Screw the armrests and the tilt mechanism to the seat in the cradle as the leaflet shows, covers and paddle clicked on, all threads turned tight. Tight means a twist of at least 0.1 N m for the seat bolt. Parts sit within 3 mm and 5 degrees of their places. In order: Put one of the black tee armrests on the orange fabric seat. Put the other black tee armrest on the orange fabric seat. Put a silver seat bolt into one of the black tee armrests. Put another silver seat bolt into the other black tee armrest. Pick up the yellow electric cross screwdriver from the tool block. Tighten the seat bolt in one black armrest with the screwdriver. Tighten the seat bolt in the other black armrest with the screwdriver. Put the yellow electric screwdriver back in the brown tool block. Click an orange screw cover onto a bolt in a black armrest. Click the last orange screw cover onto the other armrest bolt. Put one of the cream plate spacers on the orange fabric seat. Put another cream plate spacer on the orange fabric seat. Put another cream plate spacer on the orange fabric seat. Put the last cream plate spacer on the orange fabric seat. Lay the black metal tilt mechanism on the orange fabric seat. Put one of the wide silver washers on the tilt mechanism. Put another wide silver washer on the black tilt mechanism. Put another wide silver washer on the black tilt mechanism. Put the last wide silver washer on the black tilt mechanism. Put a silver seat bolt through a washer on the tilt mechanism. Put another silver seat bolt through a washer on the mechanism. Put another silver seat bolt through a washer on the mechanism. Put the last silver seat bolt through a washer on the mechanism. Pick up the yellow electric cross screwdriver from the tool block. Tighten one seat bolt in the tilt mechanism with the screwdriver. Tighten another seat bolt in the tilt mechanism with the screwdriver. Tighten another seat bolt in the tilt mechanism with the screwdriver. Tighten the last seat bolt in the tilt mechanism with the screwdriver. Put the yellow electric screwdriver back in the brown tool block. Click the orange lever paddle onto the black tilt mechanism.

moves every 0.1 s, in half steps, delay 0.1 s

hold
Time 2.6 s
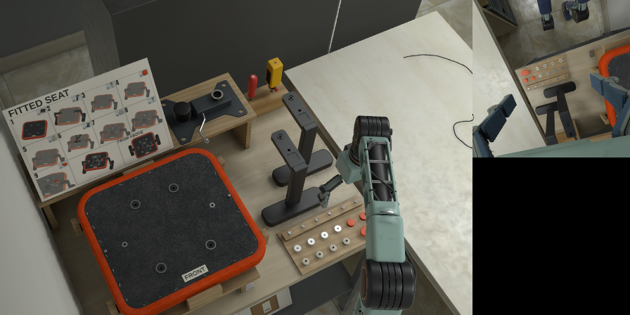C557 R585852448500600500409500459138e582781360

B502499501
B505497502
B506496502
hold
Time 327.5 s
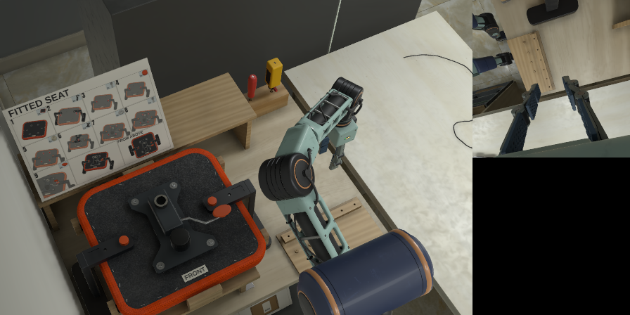C557 R580877493500600500455500589048e538784420

done
